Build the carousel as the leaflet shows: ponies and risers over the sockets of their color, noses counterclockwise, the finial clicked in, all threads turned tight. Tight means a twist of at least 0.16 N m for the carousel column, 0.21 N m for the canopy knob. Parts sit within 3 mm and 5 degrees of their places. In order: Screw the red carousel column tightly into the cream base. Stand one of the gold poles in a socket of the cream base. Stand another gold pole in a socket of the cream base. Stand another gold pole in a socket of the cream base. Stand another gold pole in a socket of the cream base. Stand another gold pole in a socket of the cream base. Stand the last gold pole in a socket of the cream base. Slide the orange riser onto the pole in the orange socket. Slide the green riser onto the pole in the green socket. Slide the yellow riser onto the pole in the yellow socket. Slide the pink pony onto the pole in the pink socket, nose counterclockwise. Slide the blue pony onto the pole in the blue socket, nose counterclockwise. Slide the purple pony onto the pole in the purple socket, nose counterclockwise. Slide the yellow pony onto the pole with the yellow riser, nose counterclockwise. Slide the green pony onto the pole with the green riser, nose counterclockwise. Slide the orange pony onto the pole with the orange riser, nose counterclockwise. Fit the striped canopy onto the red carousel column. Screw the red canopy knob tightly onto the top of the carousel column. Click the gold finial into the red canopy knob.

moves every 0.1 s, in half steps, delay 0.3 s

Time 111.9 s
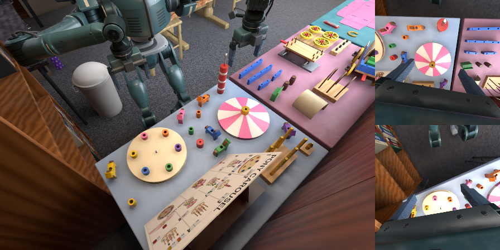C555 R442631393500600501589500546110e368587387 L550620408500600501589500546110e561575482

hold
B501502499
B505508498
B510515496
B515523494
B518528492
B521532491
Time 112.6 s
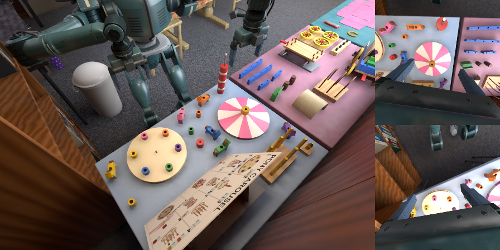C555 R445630393500600501589499545110e370587387 L553619407500600501589500545110e564575481

B522534491
B521533491
B519531491
B517526492
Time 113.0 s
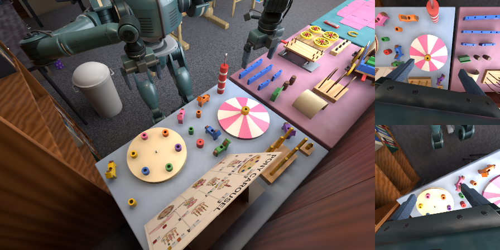C555 R458631391500600501590500543110e383587387 L566620403500600501590500543110e579575476

B513520494
B509513497
hold
hold
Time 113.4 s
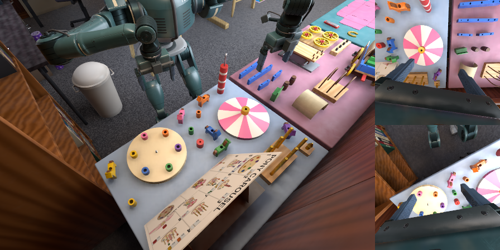C555 R469631389500600501591500541110e394587387 L578620399499600501591500541110e592575471

hold
hold
hold
R512498507500500500460
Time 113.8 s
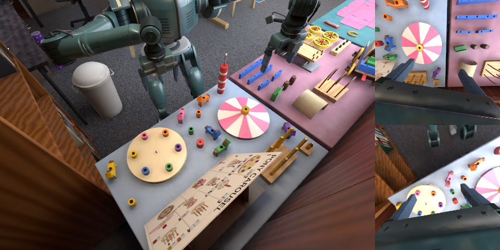C555 R470631389500600501591500541110e395587387 L578620398500600501591500541110e593575471

R530494517500500500460
R558488533500500500460
R580484547500500500460
R597482558500502500468
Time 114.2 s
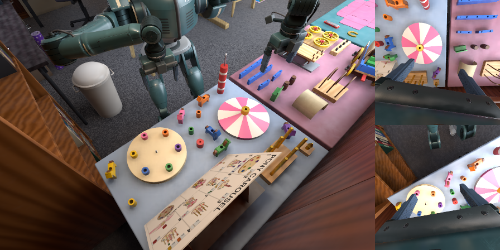C555 R473630391500600501591500541097e398586386 L579620398500600501591500541110e593575471

R605480564e618466493
R611480566e622464504
R611480566
R611480566
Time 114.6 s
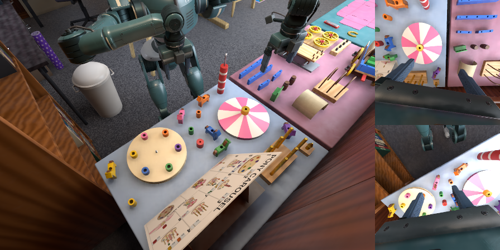C555 R492626402500600501592500540061e419581383 L579620398500600501591500541110e593575471

R611478566498502499500
R609478565
R606480565
R595486557
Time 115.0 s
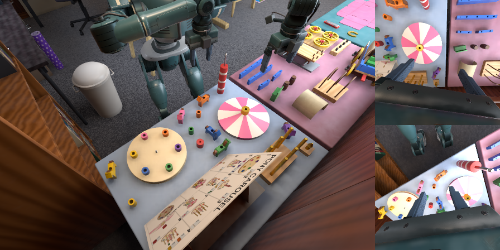C555 R515622416499600501592500540056e445575388 L579620398500600501591500541110e593575471

R578496546e573490550
R548510526
R522518511
R506516499
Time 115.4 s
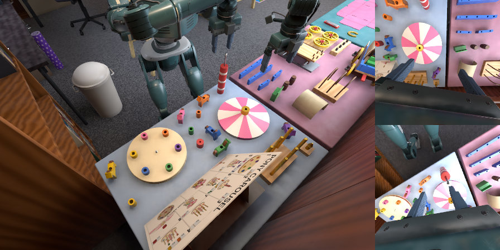C555 R535619429499600501592500539056e466572399 L579620398500600501591500541110e593575471

R501508498
hold
hold
hold
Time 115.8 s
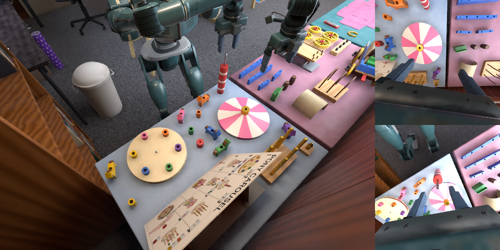C555 R537622430500600501592500539056e468573400 L579620398500600501591500541110e593575471

R502516501
R502536501
R500558503
R500570503
R500578503
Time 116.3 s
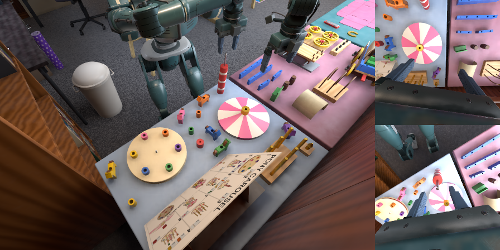C555 R538626431500600501592500539056e468575400 L579620398500600501591500541110e593575471

R500576500
R501562498
R501544498
R500524500
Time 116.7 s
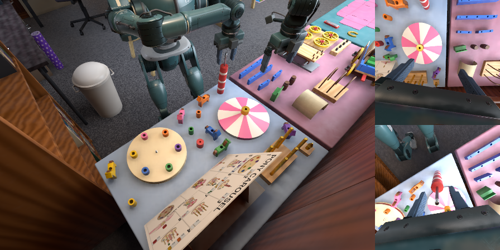C555 R538639431500600501592500539056e469580398 L579620398500600501591500541110e593575471

hold
hold
R500498500500500500460
R500498500502500501460
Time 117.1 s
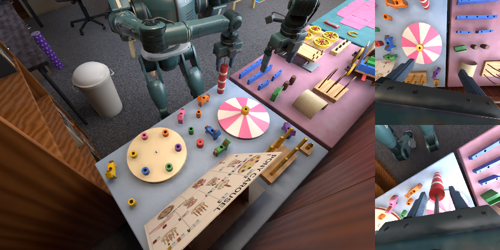C555 R538647431500600501592500540056e470585397 L579620398500600501591500541110e593575471

R500500500502500501460
R500500500500500500460
R500500500500500500463
hold
hold
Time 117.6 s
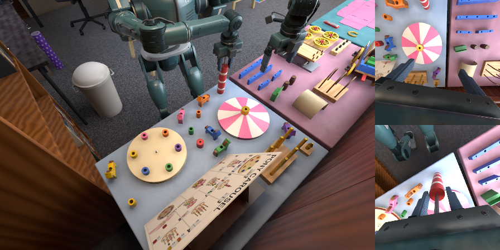C555 R538647431500600502592500539036e470586397 L579620398500600501591500541110e593575471

hold
R500488500
R498470499
R493446492
R486430485
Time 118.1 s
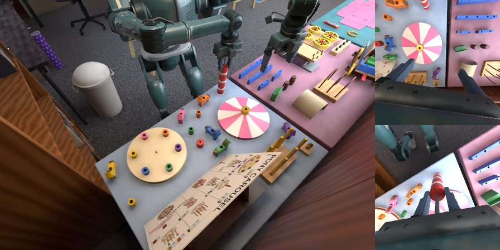C555 R538647431500600502592500539035e470585397 L579620398500600501591500541110e593575471

R473430470
R458438453
R441454435
R431466423
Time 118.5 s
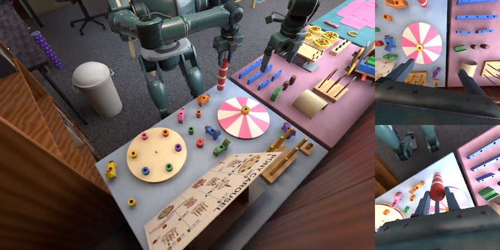C555 R536635429500600501592500540035e466579396 L579620398500600501591500541110e593575471

R427480415
R422490411500500500500e405500466
R420496410
R420496410
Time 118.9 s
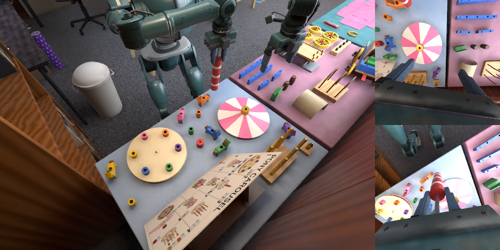C555 R523626414500600501592500539035e449577388 L579620398499600501591500541110e593575471

R421498408
R421498408
R421498408
R420496410
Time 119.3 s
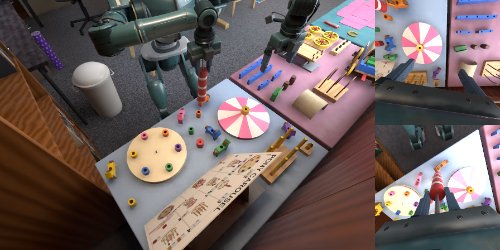C555 R507626395500600501592499539035e430579383 L579620398500600501591500541110e593575471

R420496410500500500500e432508504
R420496410e440504507
R421496408
R421498408
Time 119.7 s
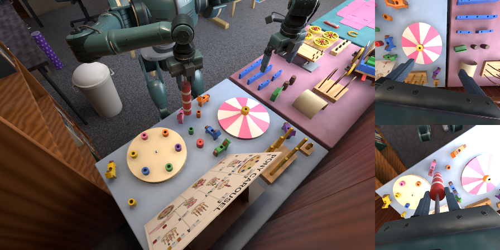C555 R493626378500600501592499539035e418582383 L579620398499600501591500541110e593575471

R423500409
R423506412
R435520426
R450536443
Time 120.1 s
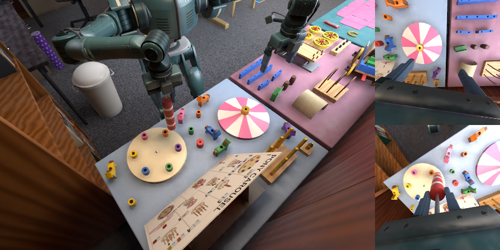C555 R474625356500600501592499539035e405585384 L579620398500600501591500541110e593575471

R474538468
R490530487
R501516498
R502506501
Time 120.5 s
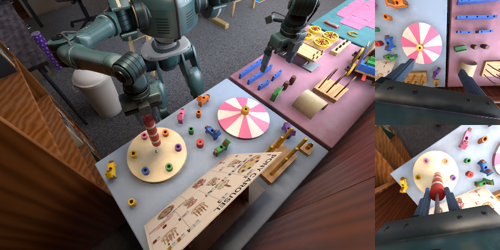C555 R463629343500600501592499539035e401587385 L579620398500600501591500541110e593575471

R502502501
hold
hold
hold
